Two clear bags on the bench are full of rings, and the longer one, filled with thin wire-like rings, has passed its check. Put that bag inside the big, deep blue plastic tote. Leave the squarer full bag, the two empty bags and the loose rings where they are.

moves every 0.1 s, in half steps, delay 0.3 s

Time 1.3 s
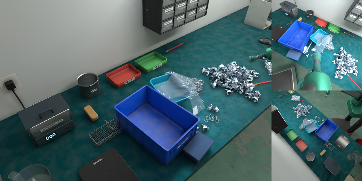C542 R592606403434561543529468590040e621585358

hold
R485508521505496491500
R462518555511492478500
R446526577513490472500
R442528582514488470500
R445528579516488469500
R445528579517488467500
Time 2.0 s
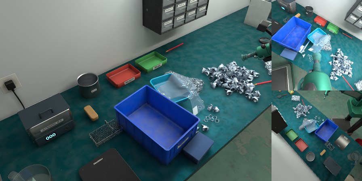C542 R587609410439566544522461589040e616585363

R443528580516488469500
R445526579516488469500
R443528580516488469500
R443528580516488469500
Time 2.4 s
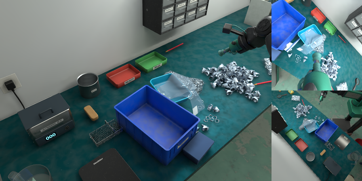C542 R574615428452574547503448585040e601586380

R442528582516488469500
R443528580516488469500
R447530576512486471500
R450536573507484472500
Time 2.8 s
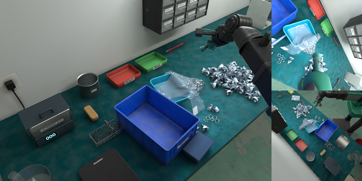C542 R562622446466578552481440578040e585588395

R450542573502480476500
R454550568495476478500
R456554565490474481500
R458558566487472481500
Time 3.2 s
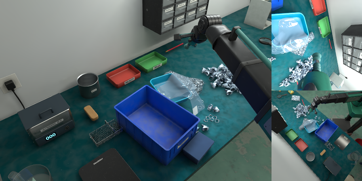C542 R549631465478581554456442569040e566595416

R458560566487470481500
R458560564487470481500
R458558564487472481500
R458558564486472483500
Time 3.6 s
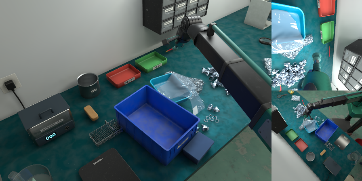C542 R539643480480589542435456562040e556603436

R456560565484472482500
R456558565485472480500
R456560565487470481500
R459560565487470481500
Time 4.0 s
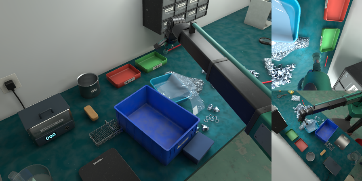C542 R530656494485595528418473550040e545611457

R469544547490480487500
R485518521495492493500
hold
hold
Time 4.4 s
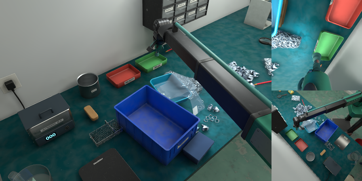C542 R522668506493598517407487534040e535619472

R499504504500500500460
R491524521493496496500
R481546539485492496500
R477558546482490493500
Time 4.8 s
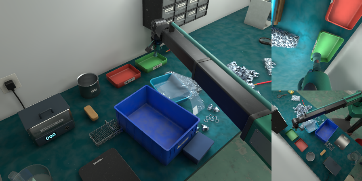C542 R521669507494599516406489533040e532621476

R478562545484490492500
R482558534488494495500
R488560524491496498500
R493558515
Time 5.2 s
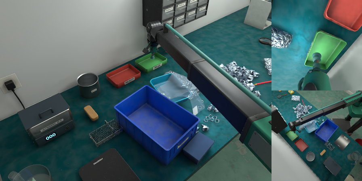C542 R516680517499600504404498527000e526631491

R495552509
R497544503
R499534502
R500524500
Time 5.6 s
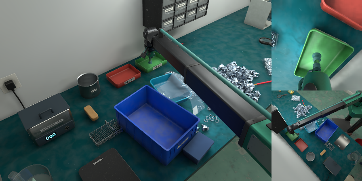C542 R514693521499600500403499526000e523642497

R500518500
R500514500498500499500
hold
hold
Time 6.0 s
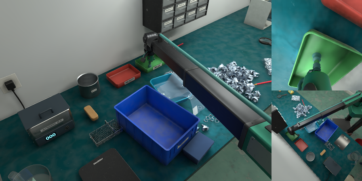C542 R514698521499600501403499526000e523647497

R501498498
R503480497
R507458495
R510446491
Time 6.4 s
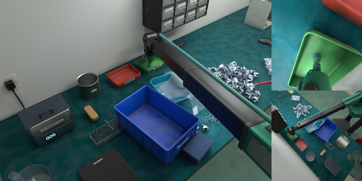C542 R514698521500600500403500526000e523647498

R523446482
R536454475
R555466468
R569478467
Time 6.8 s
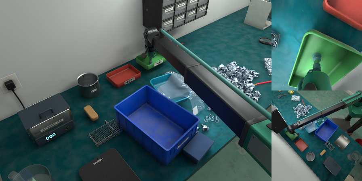C542 R517688518500600500403500526000e525638495

R576490480
R585496498
R591500516
R594502531
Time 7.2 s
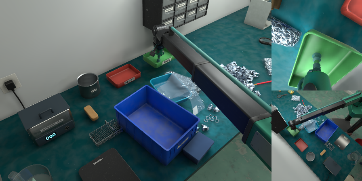C542 R529683513500600500403500526000e535633490

R592504540
R592506543
R592506543
R592506543
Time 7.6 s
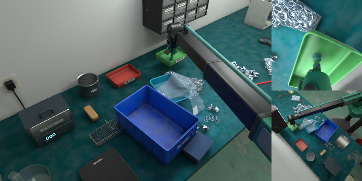C542 R551683518500600500403500526000e557633494

R579512537
R565522531
R549534525
R536542519
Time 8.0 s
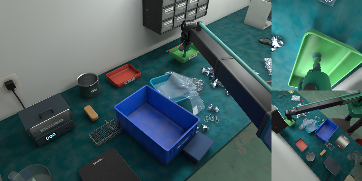C542 R569685526500600500403500526000e571634501

R521542512
R512536507
R505526504
R502518501
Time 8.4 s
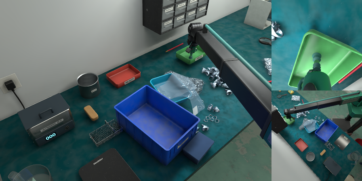C542 R579692531500600500403500526000e581640506

R500510500
hold
hold
R500500500500500500530
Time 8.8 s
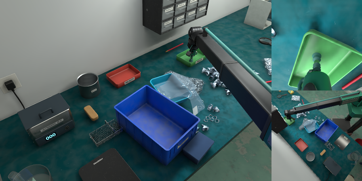C542 R580698532500600500403500526000e582646507

hold
hold
hold
hold
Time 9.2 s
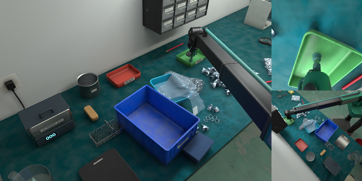C542 R580698532500600500403500526000e582647507

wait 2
R500498500
R500494500
R500484500500498500500
R498472499500496500500
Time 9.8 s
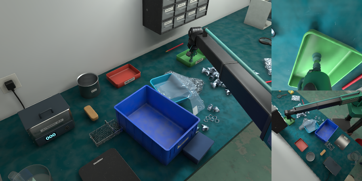C542 R580698532500600500403500526040e582647507

R495456496500492500500
R488444493503486500500
R475444487506480499500
R461454478510476501500
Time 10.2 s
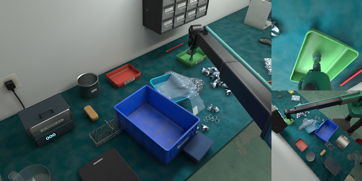C542 R579692531500600500403500522040e582641507

R446466474516474500500
R438476469518470500500
R433480465518468500500
R430482465518468500500
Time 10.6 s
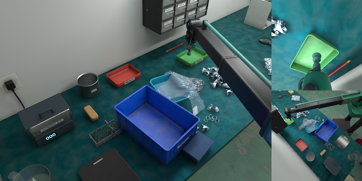C542 R571681527499600508400499505040e575632499

R432482466518470500500
R432482466518470500500
R432480466518468500500
R432482466518468500500
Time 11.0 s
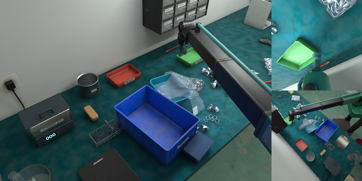C542 R556677520497598521402501481040e563629485

R429486467514468499500
R423492467508468496500
R418498471501468496500
R412504471495466491500
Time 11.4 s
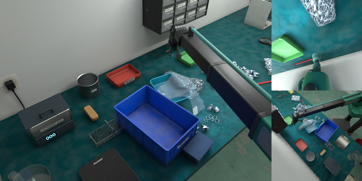C542 R540674512491594532409505458040e551627473

R412508471491466490500
R412508471491466490500
R412508471491466490500
R412508471491466490500
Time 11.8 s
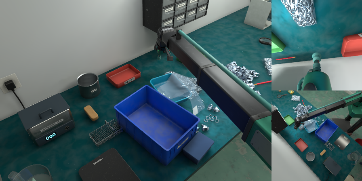C542 R522674506489596527423509437040e535627469

R414508472491466490500
R409508471489466488500
R409508471489466488500
R415508474489468491500
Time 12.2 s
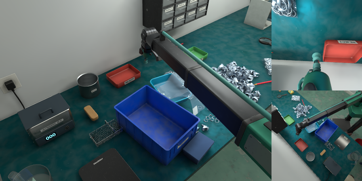C542 R504676500490598519440510420040e522627469

R449504483494480495500
hold
R500500497
hold
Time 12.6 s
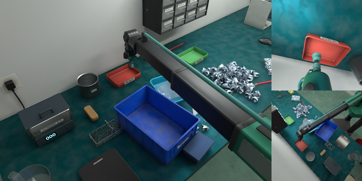C542 R485678495495599509463507407040e500628468

hold
hold
R479518503493494496460
R458538504488486493500
R456550505488486493500
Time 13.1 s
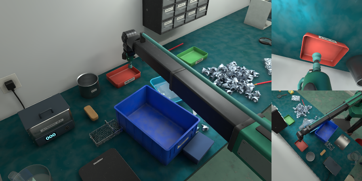C542 R485678494495599509463507407040e500628468

R470550501491490495500
R482548500495494496500
R490548499
R496542499
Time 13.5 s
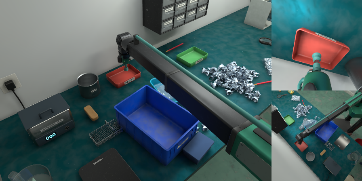C542 R479685495499600502470502405040e492634472

R498532499
R500520500
R500514500
R500508500
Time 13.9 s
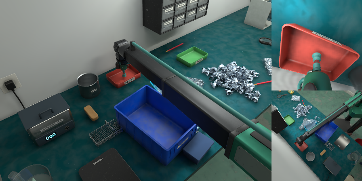C542 R476695495500600500473500404000e488645473

hold
hold
R500482497
R501460493
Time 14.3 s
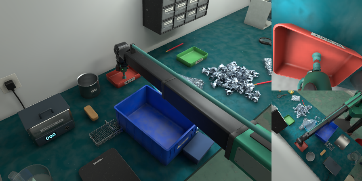C542 R476698495500600500473500404000e488646473

R504440485
R504430477
R498432462
R494438445
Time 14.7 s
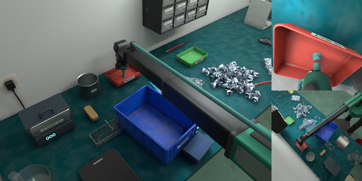C542 R476692494500600500473500404000e488643473

R488442427
R483448418
R479450412
R477452408
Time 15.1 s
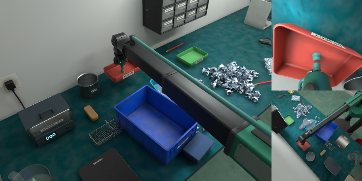C542 R475678484500600500473501404000e488630464

R479452410
R477452408
R475462409
R467472408
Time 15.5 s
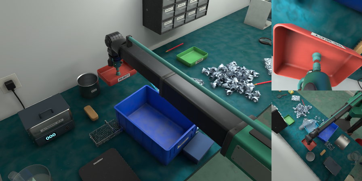C542 R470666462500600501473501404000e484617441

R461486410
R456496409
R455502408
R453502406
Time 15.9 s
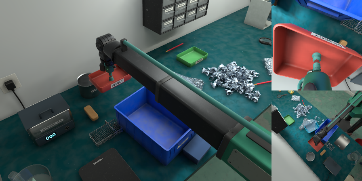C542 R463659442500600501473501404000e478612422

R452504405
R452504408
R452504405
R452504408
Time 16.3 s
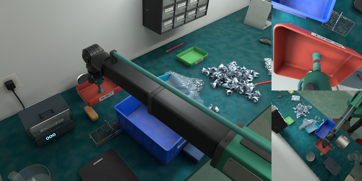C542 R452660421500600501473501404000e470612403

R451506409
R450508414
R445516423
R440524429
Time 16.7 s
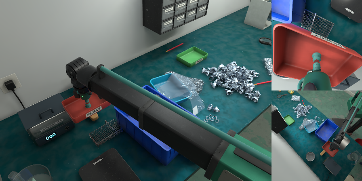C542 R443661403500600501473501404000e463613389

R434532435
R437536445
R445542454
R457550464499500502500
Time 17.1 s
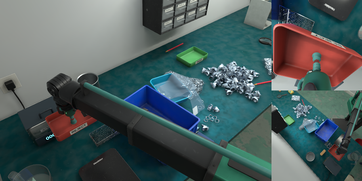C542 R430665386500600501473501404000e452616373

R474560475
R489568488
R495570496
R497570497
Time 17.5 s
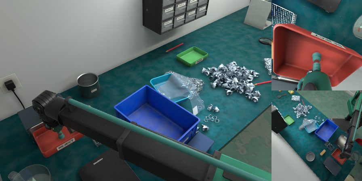C542 R419676377500600500473500404000e441625364

R498558499
R498546499
R498534499
R500522500
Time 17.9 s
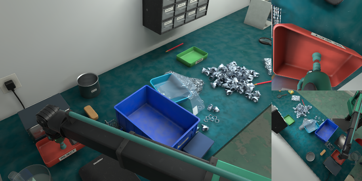C542 R417692375500600500473500404000e439641363

hold
hold
R500500500
hold
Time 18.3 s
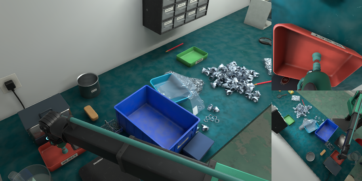C542 R417698375500600500473500404000e439646363

R500500500500500500530
hold
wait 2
R500498500
R500498500
